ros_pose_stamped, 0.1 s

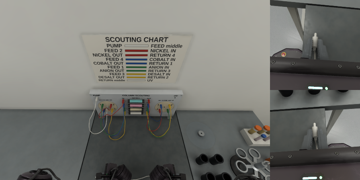R 205 -247 30, 2 -66 -75, -100 -3 -1, 12. L 209 194 29, 3 66 -75, 100 -3 2, 12. Base. Head 0 48. Camera 131 0 852, 67 0 -74, 0 -100 0
right_pose: {position: {x: 0.2047, y: -0.2469, z: 0.0297}, orientation: {x: 0.669, y: -0.653, z: 0.257, w: 0.244}}
right_gripper: {position: 0.0124}
left_pose: {position: {x: 0.2091, y: 0.1939, z: 0.0294}, orientation: {x: -0.670, y: -0.653, z: -0.259, w: 0.240}}
left_gripper: {position: 0.0123}
base: {forward: 0.0000, left: 0.0000, turn_left: 0.000}
head: {pan: 0.001, tilt: 0.838}

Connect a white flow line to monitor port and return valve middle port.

right_pose: {position: {x: 0.2233, y: -0.2474, z: 0.0560}, orientation: {x: 0.705, y: -0.622, z: 0.266, w: 0.212}}
right_gripper: {position: 0.0004}
left_pose: {position: {x: 0.2251, y: 0.1729, z: 0.0541}, orientation: {x: -0.709, y: -0.619, z: -0.271, w: 0.199}}
left_gripper: {position: 0.0003}
base: {forward: -0.0001, left: 0.0000, turn_left: 0.000}
head: {pan: 0.003, tilt: 0.837}
